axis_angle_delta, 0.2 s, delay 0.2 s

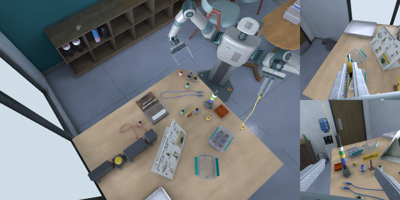R 411 -330 309, 50 84 -21, 78 -54 -32, 128. L 622 273 636, 76 8 -64, 10 -99 0, 13. Base. Camera 1454 -25 1786, -34 -23 -91, -53 85 -2

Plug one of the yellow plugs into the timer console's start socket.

right position: 0.0 -0.1 0.0; rotation: 0.67 -0.74 0.05 0.1
left position: 0.0 -0.1 0.0; rotation: 0.85 -0.40 0.33 0.2; gripper: 0.0
base: -6.1 -10.5 0.6
